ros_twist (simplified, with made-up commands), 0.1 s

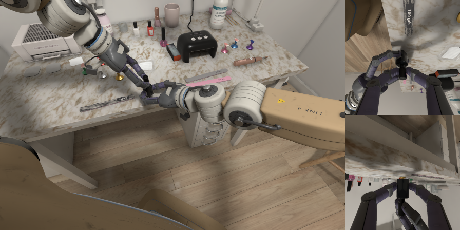R 399 275 36, 19 88 -43, -98 21 0, 19, tips 0 -17 145, 0 19 146. L 397 282 79, 37 -38 -85, 71 71 0, 11, tips 0 14 146, 0 -13 146. Camera 111 37 411, 52 27 -81, 47 -88 0

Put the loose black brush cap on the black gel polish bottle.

right_twist: {linear: {x: 0.000, y: 0.000, z: 0.000}, angular: {x: 0.00, y: 0.00, z: 0.00}}
right_gripper: {position: 0.004}
right_thumb: {thumb_x: 0.000, thumb_y: 0.000, thumb_z: 0.000}
right_index: {index_x: 0.000, index_y: 0.000, index_z: 0.000}
left_twist: {linear: {x: 0.002, y: -0.003, z: -0.003}, angular: {x: 0.03, y: -0.07, z: -0.78}}
left_gripper: {position: 0.000}
left_thumb: {thumb_x: 0.000, thumb_y: 0.000, thumb_z: 0.000}
left_index: {index_x: 0.000, index_y: 0.000, index_z: 0.000}
